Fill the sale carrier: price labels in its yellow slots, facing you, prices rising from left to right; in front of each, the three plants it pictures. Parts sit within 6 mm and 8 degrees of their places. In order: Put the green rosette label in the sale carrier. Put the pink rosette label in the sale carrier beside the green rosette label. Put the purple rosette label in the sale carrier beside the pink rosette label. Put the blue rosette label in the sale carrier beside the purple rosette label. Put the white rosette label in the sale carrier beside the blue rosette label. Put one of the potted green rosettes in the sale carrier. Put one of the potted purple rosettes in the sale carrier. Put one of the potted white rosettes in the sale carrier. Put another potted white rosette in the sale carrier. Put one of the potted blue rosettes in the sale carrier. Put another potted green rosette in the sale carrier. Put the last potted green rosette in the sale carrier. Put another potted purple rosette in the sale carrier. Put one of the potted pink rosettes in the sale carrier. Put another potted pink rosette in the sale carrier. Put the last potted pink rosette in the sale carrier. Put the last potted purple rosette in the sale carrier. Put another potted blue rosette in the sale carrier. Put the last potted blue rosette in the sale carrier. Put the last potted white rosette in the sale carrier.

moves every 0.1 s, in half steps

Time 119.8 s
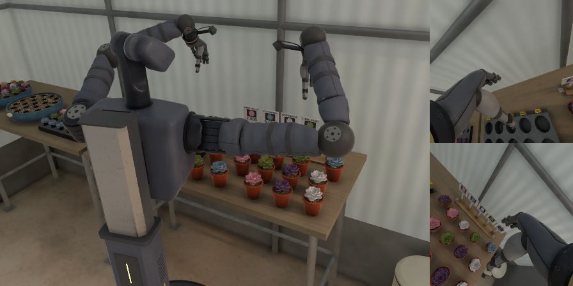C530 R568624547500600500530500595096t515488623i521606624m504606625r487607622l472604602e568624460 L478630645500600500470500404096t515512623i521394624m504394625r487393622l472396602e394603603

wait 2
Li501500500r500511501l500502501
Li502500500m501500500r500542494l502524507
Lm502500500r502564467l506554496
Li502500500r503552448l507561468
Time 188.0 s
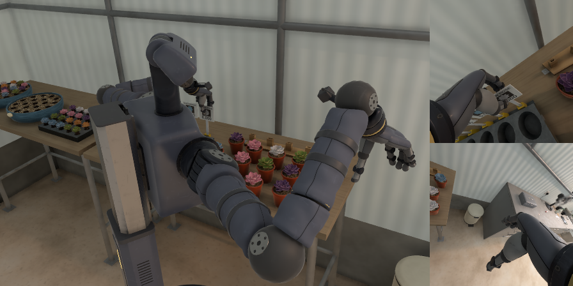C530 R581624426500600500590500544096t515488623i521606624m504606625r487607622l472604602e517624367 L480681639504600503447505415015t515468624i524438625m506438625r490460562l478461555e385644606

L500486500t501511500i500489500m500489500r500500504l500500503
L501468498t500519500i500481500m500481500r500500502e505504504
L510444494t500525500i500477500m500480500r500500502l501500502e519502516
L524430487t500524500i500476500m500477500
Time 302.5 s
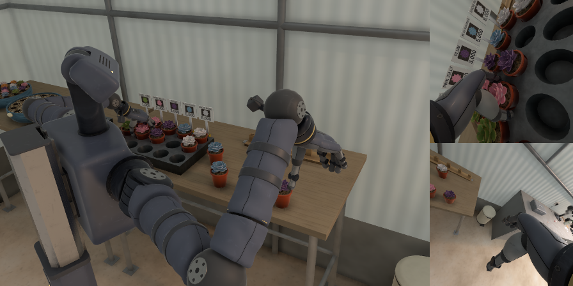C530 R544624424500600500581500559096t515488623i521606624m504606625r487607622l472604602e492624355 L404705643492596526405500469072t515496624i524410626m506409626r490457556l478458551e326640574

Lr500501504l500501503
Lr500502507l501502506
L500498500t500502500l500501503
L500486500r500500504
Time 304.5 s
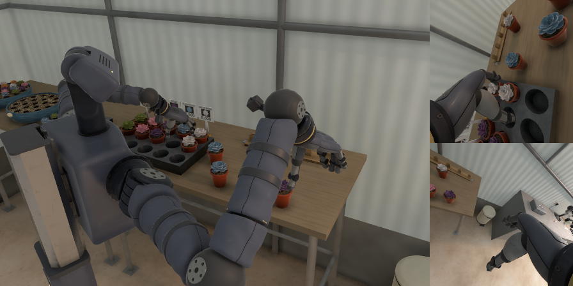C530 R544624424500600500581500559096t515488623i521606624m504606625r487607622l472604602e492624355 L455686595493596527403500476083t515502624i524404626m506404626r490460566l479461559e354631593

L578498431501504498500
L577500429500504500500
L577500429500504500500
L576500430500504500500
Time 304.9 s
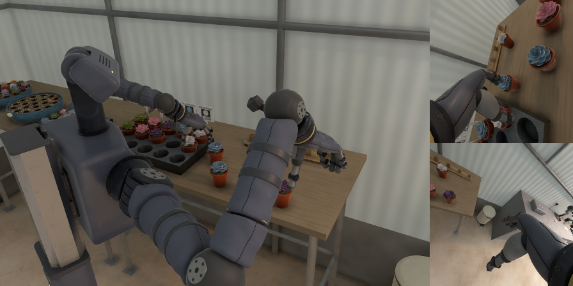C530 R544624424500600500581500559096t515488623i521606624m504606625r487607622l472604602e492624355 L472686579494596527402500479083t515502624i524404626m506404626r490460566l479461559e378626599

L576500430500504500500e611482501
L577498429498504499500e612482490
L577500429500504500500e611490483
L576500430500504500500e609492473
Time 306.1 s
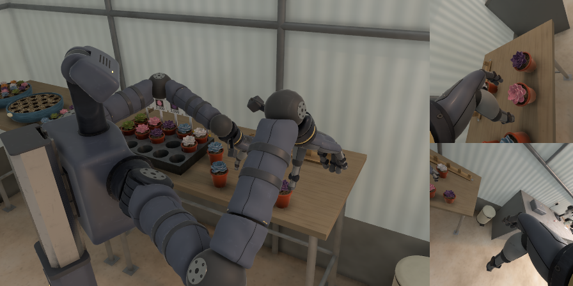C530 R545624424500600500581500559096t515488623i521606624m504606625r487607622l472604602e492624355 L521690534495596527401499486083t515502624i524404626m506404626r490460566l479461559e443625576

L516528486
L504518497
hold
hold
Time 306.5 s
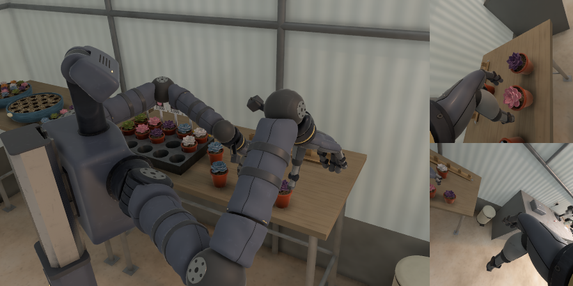C530 R544624424500600500581500559096t515488623i521606624m504606625r487607622l472604602e492624355 L522693533496596527401500486083t515502624i524404626m506404626r490460566l479461559e445628574

hold
L500510500
L499524502500502500500
L499542502
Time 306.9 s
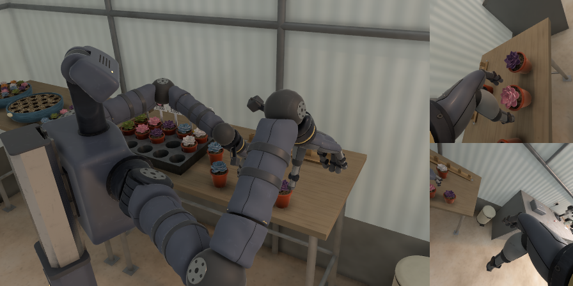C530 R544624424500600500581500559096t515488623i521606624m504606625r487607622l472604602e492624355 L522696533496596527401500487083t515502624i524404626m506404626r490460566l479461559e445629574

L502554501t500496500i500504500m500504500e504526497
L500546500
L500528500t500496500i500504500m500505500
L500514500t500496500i500504500m500505500
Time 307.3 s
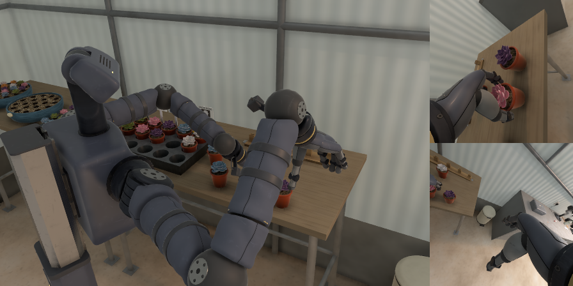C530 R545624424500600500581500559096t515488623i521606624m504606625r487607622l472604602e492624355 L522705533496596528401500487074t515498625i524409626m506409626r490460566l479461559e446634573

Lt500496500i500504500m500505500
Lt500496500i500504500m500505500
L499500502t500496500i500505500m500505500
L499502502t500501500m500505500
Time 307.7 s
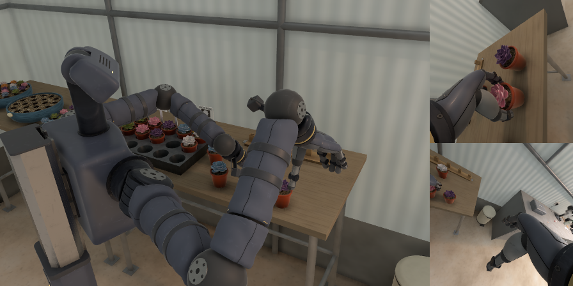C530 R544624424500600500581500559096t515488623i521606624m504606625r487607622l472604602e492624355 L522706534496596527401500487066t516495625i524414625m506414626r490460566l479461559e446635573

Li500505500m500500499
Li500505500m500499500
Li500505500
Lt500496500i500501500m500503500
Lt500490500i499502500m500506499r500500498l500500498
L500498500t500485500i499504500m500508499r500500497
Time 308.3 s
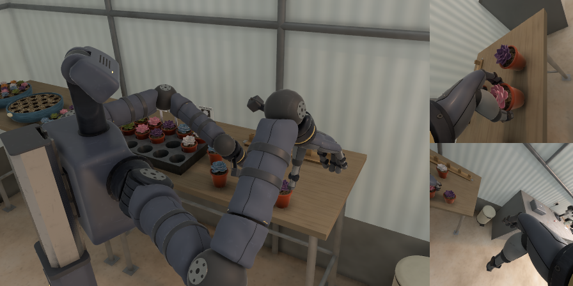C530 R544624424500600500581500559096t515488623i521606624m504606625r487607622l472604602e492624355 L522706534496596527401500487064t515496624i524417626m506415625r490460566l479461559e446635573

L500486500i499505500m500506499l500500497
L500466500t500486500i500508499m500508499r500500497
L500438500r500500497l501499498
L499414502l501499498e490446506
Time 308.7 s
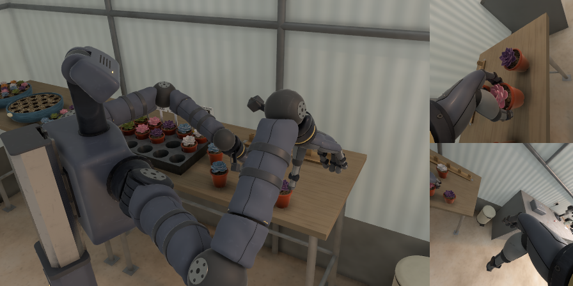C530 R545624424500600500581500559096t515488623i521606624m504606625r487607622l472604602e492624355 L522699534496596527401500487062t515494625i524418625m506416625r490460562l479460556e445631574

L490404511i499506500r500500497l500499498e480438513
L479406525
L464426547r500500497l500500498
L450448567
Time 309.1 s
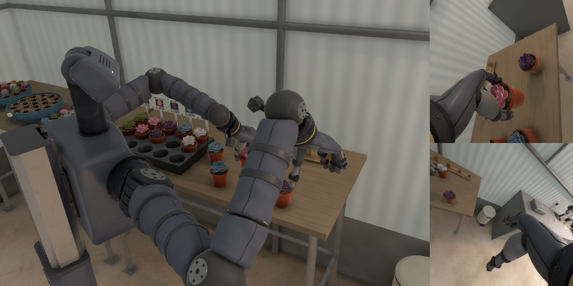C530 R545624424500600500581500559096t515488623i521606624m504606625r487607622l472604602e492624355 L518679539496596528401500487062t515494625i524418625m506416625r490460559l479459554e438620579

L440472577r499499498l500499498e420484554
L435488582e412492553
L432498580e407500548
L429500577r500499499l500500499e406506541
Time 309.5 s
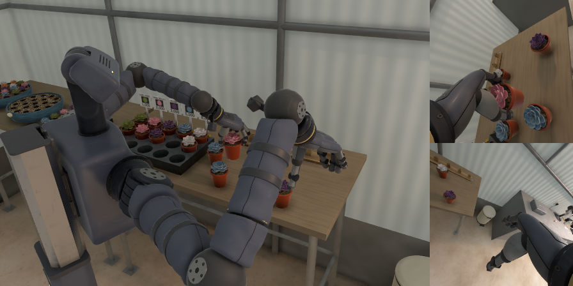C530 R544624424500600500581500559096t515488623i521606624m504606625r487607622l472604602e492624355 L504676557497596527401500487062t515494625i524418626m506416625r490459557l478458552e418618591

L428500574e399508538
L426498573e399510529
L423498571r500498499e396510521
L422498569e393514514
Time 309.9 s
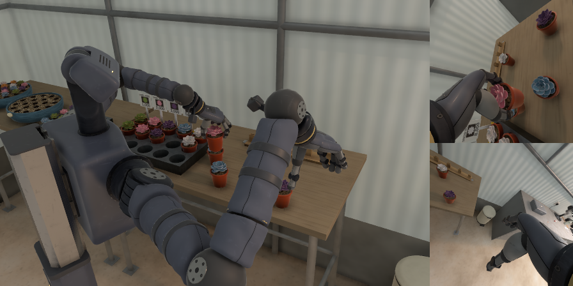C530 R544624424500600500581500559096t515488623i521606624m504606625r487607622l472604602e492624355 L487676574496596527401500487062t515494625i524418626m506416625r490458556l478459551e395621598

L420500568e393516505
L419500565e392520498
L416500562e392520489
L415500561e393522481
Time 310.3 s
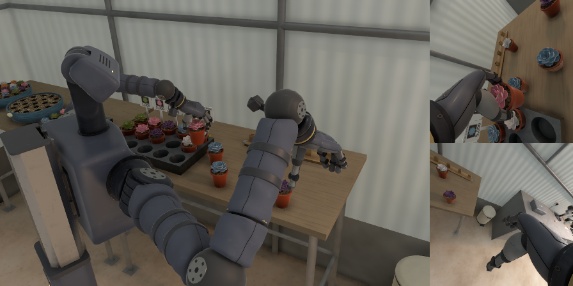C530 R544624424500600500581500559096t515488623i521606624m504606625r487607622l472604602e492624355 L469676588496596527401500487062t515494625i524418626m506416625r490457556l478459551e370625598

L414498558e395524473
L413498555
L410498552
L408500551
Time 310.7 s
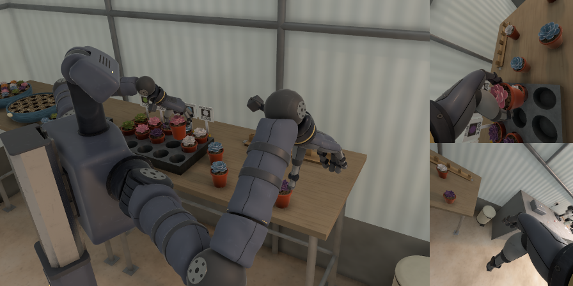C530 R544624424500600500581500559096t515488623i521606624m504606625r487607622l472604602e492624355 L449676601497596527401500487062t515494625i524418626m506416625r490457556l478459551e347631590

L407500548
L407498546
L406498543
L405498540e440532442
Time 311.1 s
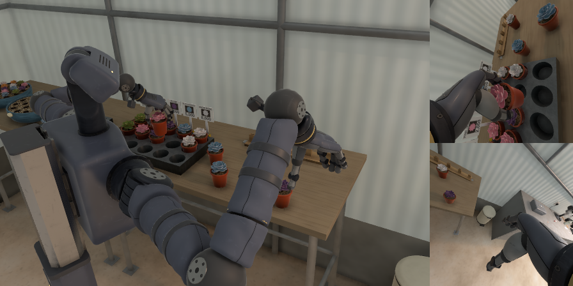C530 R544624424500600500581500559096t515488623i521606624m504606625r487607622l472604602e492624355 L429676611497596527401500487062t515494625i524418626m506416625r490457556l478459551e329638578

L404500538e445536440
L402500537
L402502532
L404508529
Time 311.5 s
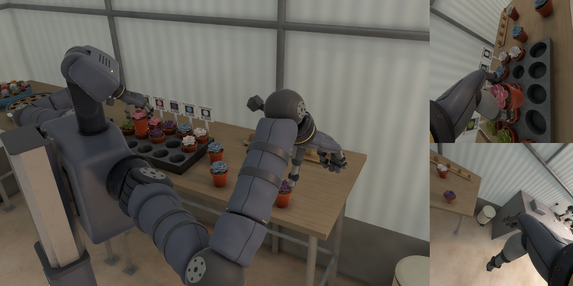C530 R544624424500600500581500559096t515488623i521606624m504606625r487607622l472604602e492623355 L407676619497596527401501487062t515494625i524418626m506416625r490457556l478459551e318645564

L417528524e471524450
L436548518e481520462
L464546509e486512473
L488534503e495504488
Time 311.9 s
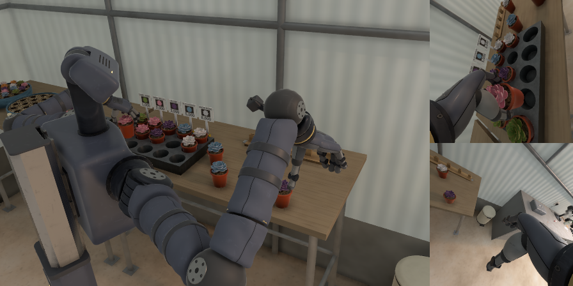C530 R544624424500600500581500559096t515488623i521606624m504606625r487607622l472604602e492624355 L392684623497596527401500487062t515494625i524418626m506416625r490457556l478459551e314649556

L500516500
L503504499500498500500
hold
hold
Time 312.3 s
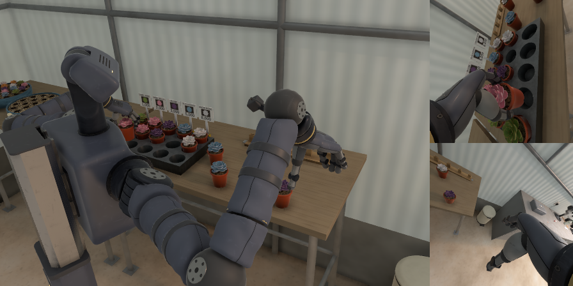C530 R544624424500600500581500559096t515488623i521606624m504606625r487607622l472604602e492624355 L392687623496596527401500486062t515494625i524418626m506416625r490457556l478459551e314649555

L501508498
L502520496
L502540496
L501556498e501506498
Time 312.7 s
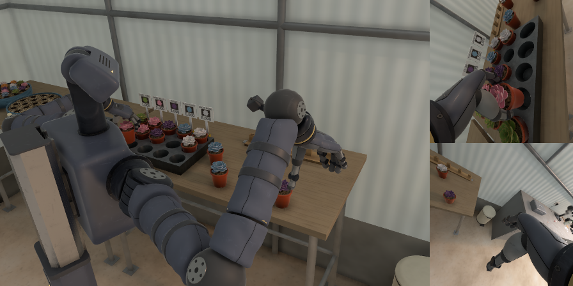C530 R544624424500600500581500559096t515488623i521606624m504606625r487607622l472604602e492624355 L393692623496596527401500486062t515494625i524418626m506416625r490457556l478459551e313649555

L498560499e498508495
L498554499t501486499e501506498
L501538498
L501522498t501490500i499505500m500505500
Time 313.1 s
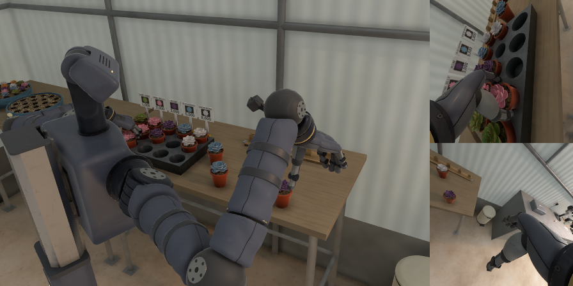C530 R544624424500600500581500559096t515488623i521606624m504606625r487607622l472604602e492624355 L393704623496596527401500486062t516494624i524418626m506416625r490457556l478459551e313650555

Lt500497500i500502500m500502500
Lt499501500i500499500m500499500
L500498500t499502500i500498500m500498500
Lt500503500i500497500m500497500
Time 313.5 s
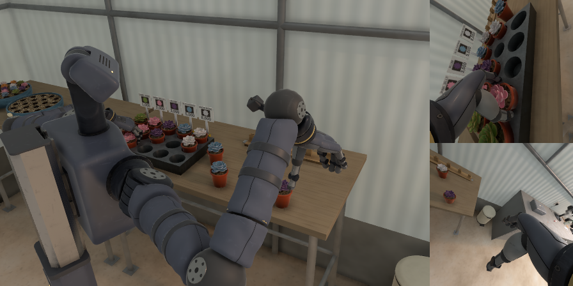C530 R544624424500600500581500559096t515488623i521606624m504606625r487607622l472604602e492624355 L393705623496596527401500486066t515496624i524416626m506414626r490457556l478459551e313650555

Lt500504500i500496500m500496500
Lt500508500i500488500m500490500r500502504l500500503
Lt500504500i500490500r500501503l500501503
Lr500502507l501502506
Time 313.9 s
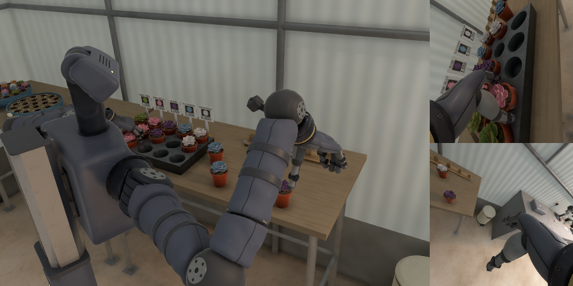C530 R544624424500600500581500559096t515488623i521606624m504606625r487607622l472604602e492624355 L393704623496596527401500486083t515503624i524405626m507405626r490458559l478459553e313650555

L500498500r500501504l501501504
L500486500r500500504l500500503
L500468500r500500502l500500502
L504440497r500500502
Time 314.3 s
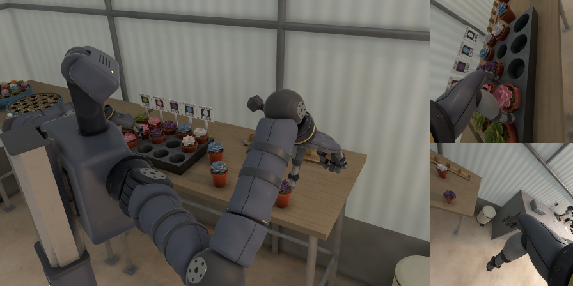C530 R544624424500600500581500559096t515488623i521606624m504606625r487607622l472604602e492624355 L393699623496596527401500486083t515502624i524404626m507404626r490459564l478460558e313649555

L512422495e505494509
L542430487r500500502l501500501e514492527
L575450479r500501501e523486545
L594476472r500501501e531480555
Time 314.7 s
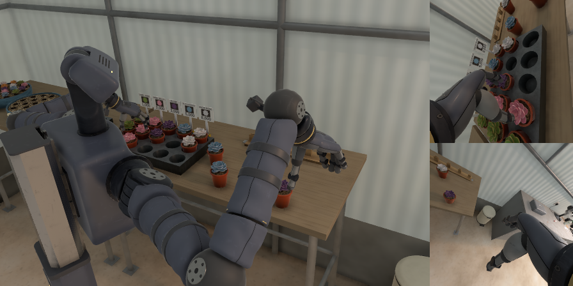C530 R544624424500600500581500559096t515488623i521606624m504606625r487607622l472604602e492624355 L404686619496596527401500486083t515502624i524404626m507404626r490459565l479460559e316647560

L600494469500502500500l500501501e539476561
L600500464e544470564
L599500462500502500500e552470566
L598500459500502500500e561472566
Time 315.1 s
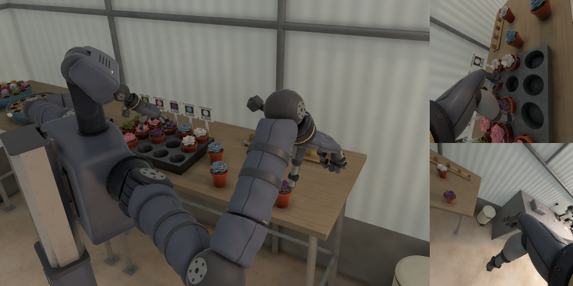C530 R544624424500600500581500559096t515488623i521606624m504606625r487607622l472604602e492624355 L427686611496596527401499487083t515502624i524404626m507404626r490460566l479461560e326641574

L598498459
L597500456
L595500455500502500500
L594500453
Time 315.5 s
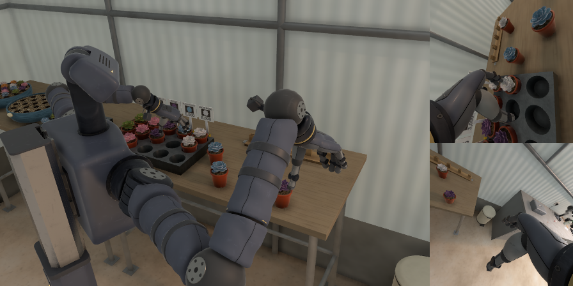C530 R544624424500600500581500559096t515488623i521606624m504606625r487607622l472604602e492623355 L448686601496596528401499488083t515502624i524404626m507404626r490460566l479461560e344633588

L593498450501502498500
L593500447
L591500446
L589498446498502499500e608472521
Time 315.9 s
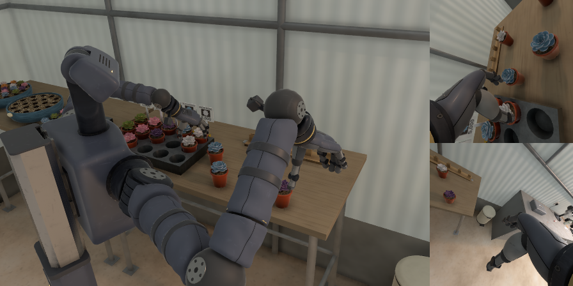C530 R544624424500600500581500559096t515488623i521606624m504606625r487607622l472604602e492623355 L469686589497596528401500489083t515502624i524404626m507404626r490460566l479461560e367627597

L588498443e612476512
L588498443e614482504
L587500440501502498500e611486496
L584500437e608490488
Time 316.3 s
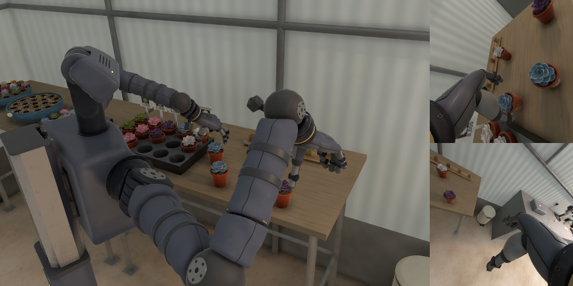C530 R544624424500600500581500559096t515488623i521606624m504606625r487607622l472604602e492624355 L488686576497596528400500491083t515502624i524404626m507404626r490460566l479461560e393622599

L583500436500502500500e608490479
L582500433
L580500432500502500500
L580500432
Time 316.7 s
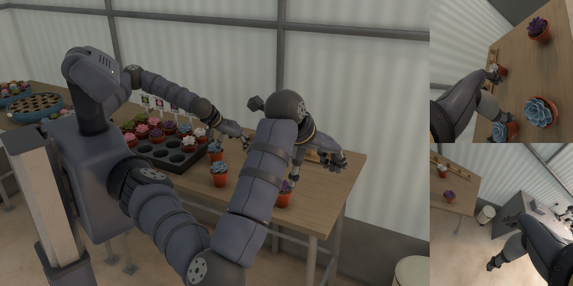C530 R544624424500600500581500559096t515488623i521606624m504606625r487607622l472604602e492624355 L507686561497596528400499492083t515502624i524404626m507404626r490460566l479461560e416621593

L579498429501502498500e592498454
L575500428e585500450
L574498427501502498500e581502444
L574500425e576506439
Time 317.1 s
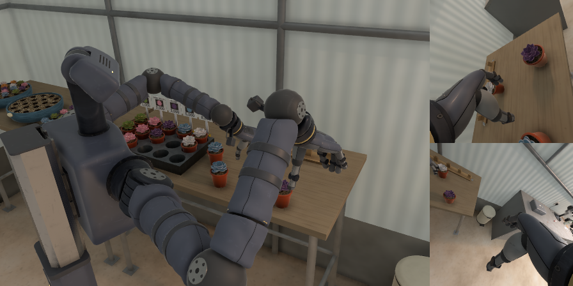C530 R544624424500600500581500559096t515488623i521606624m504606625r487607622l472604602e492624355 L524686545497596528400499493083t515502624i524404626m507404626r490460566l479461560e436621581

L573500424498502499500e572508435
L571500423e568508429
L569502422501502498500e564514424
L564512424e556534427
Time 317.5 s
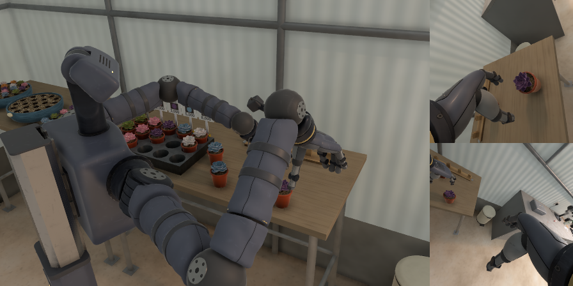C530 R544624424500600500581500559096t515488623i521606624m504606625r487607622l472604602e492624355 L540686527498596528400499494083t515502624i524404626m507404626r490460566l479461560e452624564

L552524434e548558434
L533530460e527562462
L514530485e507550486
L504518497e503528495
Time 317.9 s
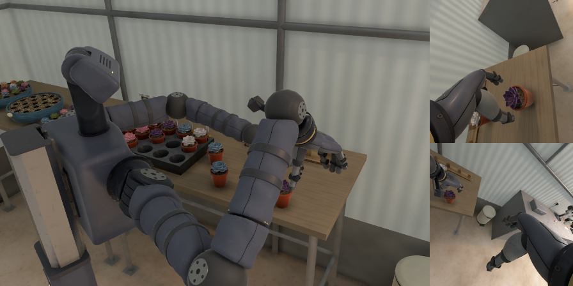C530 R545624424500600500581500559096t515488623i521606624m504606625r487607622l472604602e492624355 L546693519498596528400499494083t516502624i524404626m507404626r490460566l479461560e459636555

hold
hold
hold
L499512502
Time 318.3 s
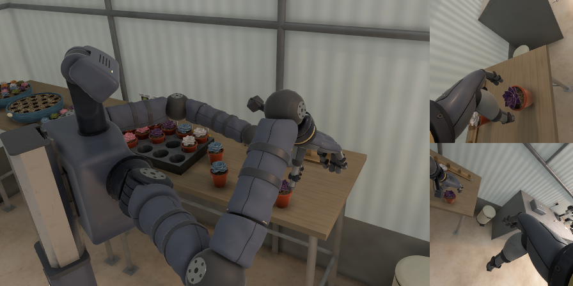C530 R544624424500600500581500559096t515488623i521606624m504606625r487607622l472604602e492623355 L546693519498596528400500494083t515502624i524404626m507404626r490460566l479461560e459637554

L499526502500502500500e496526503
L500542500e496548498
L500552500t500495500i500503500m500504500e495554496
L498546499i500504500
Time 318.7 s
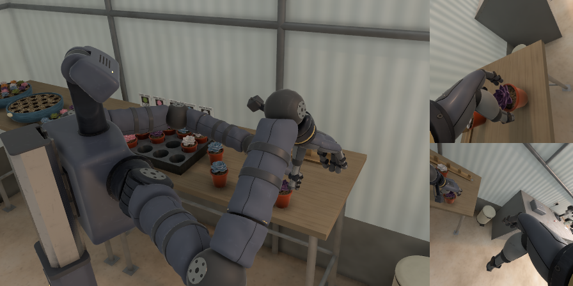C530 R544624424500600500581500559096t515488623i521606624m504606625r487607622l472604602e492624355 L546703520498596528400500495079t516499624i524406626m507406626r490460566l479461560e458645554

L498530499t499495500m500505500
L500514500t499495500i500504500m500505500
Lt500495500i500504500m500505500
L500500500t500495500i500504500m500505500
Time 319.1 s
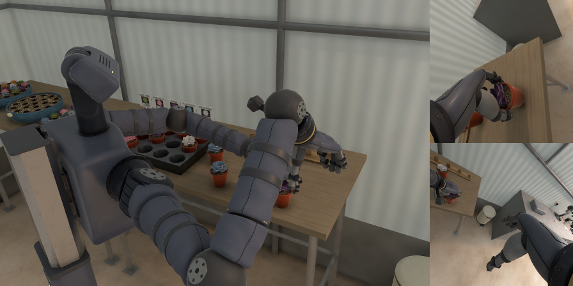C530 R544624424500600500581500559096t515488623i521606624m504606625r487607622l472604602e492624355 L546706520498596528400500495068t515494624i524411626m506411626r490460566l479461560e458648553

Lt500501500i500504500m500505500
L500502500i500504500m500500499
Lt500501500i500504500m500499500
Li500504500
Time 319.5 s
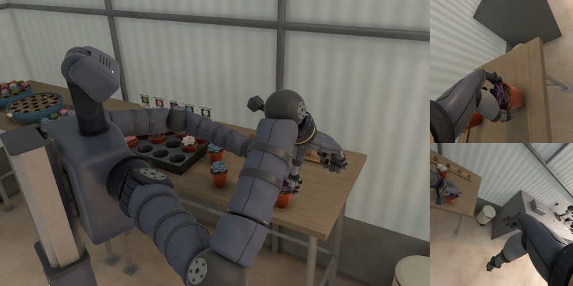C530 R544624424500600500581500559096t515488623i521606624m504606625r487607622l472604602e492624355 L546706519499596528400500495067t515495624i524415626m506412625r490460566l479461560e458648553

Li500499500m500501500
Lt500494501i499501500m500503500l500499499
Lt500489500i499504500m500506499r500500497l501500498
Lt501486500i499506500m500506499l501500497
L499500502498498499500i500507499m500506499r500500497l501500497
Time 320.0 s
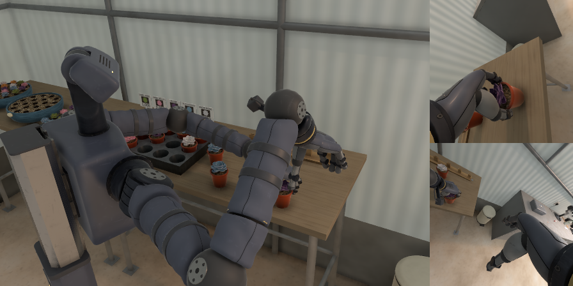C530 R544624424500600500581500559096t515488623i521606624m504606625r487607622l472604602e492624355 L546706519498596528400500495063t515492625i523415626m506414625r490460563l479461557e458648553

Lt500488499i500508499m500507499r500500497
Lr500500497l501500497
L498500499r500500497
Lt500487499i499506500r500500497l500500498
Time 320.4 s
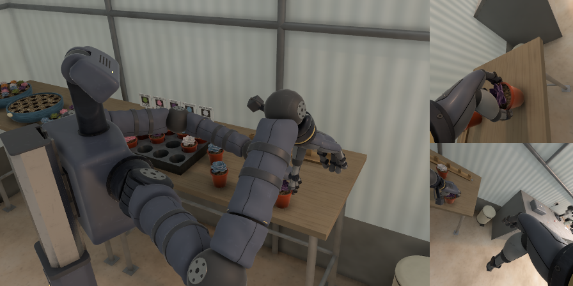C530 R544624424500600500581500559096t515488623i521606624m504606625r487607622l472604602e492624355 L546706520499596527400500494062t515492624i524417625m507415625r491460560l480461554e458649554

Lr500499497l500500498
L500496500
L500484500
L500466500t501488500r499499499l500499499
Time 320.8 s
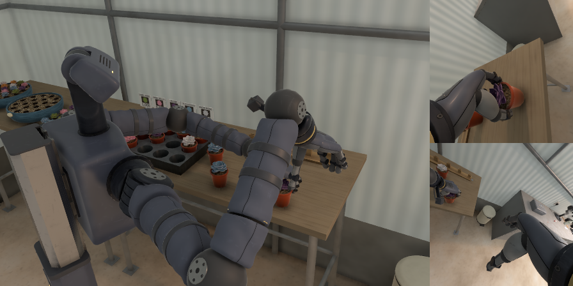C530 R545624424500600500581500559096t515488623i521606624m504606625r487607622l472604602e492624355 L546704519498596527400500494062t515492624i524416625m507414625r491459558l479461553e458648554

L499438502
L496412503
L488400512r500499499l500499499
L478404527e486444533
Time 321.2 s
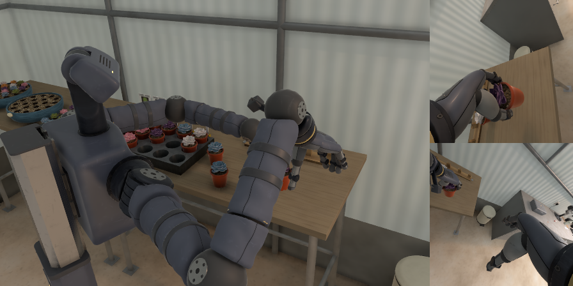C530 R545624424500600500581500559096t515488623i521606624m504606625r487607622l472604602e492624355 L544685521499596527400500494062t515493624i524416625m507415625r490458557l478459551e458640557

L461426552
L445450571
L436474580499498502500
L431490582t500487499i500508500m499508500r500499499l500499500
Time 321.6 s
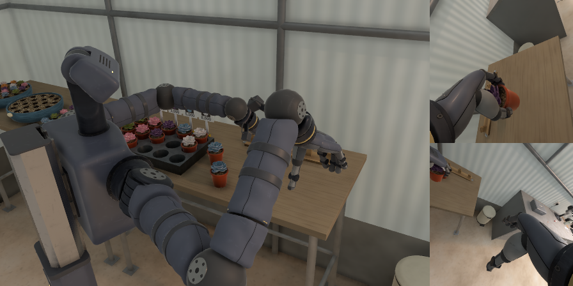C530 R544624424500600500581500559096t515488623i521606624m504606625r487607622l472604602e492624355 L532676537498596527400500494051t516485625i523421625m507417625r490458556l478459551e448634571

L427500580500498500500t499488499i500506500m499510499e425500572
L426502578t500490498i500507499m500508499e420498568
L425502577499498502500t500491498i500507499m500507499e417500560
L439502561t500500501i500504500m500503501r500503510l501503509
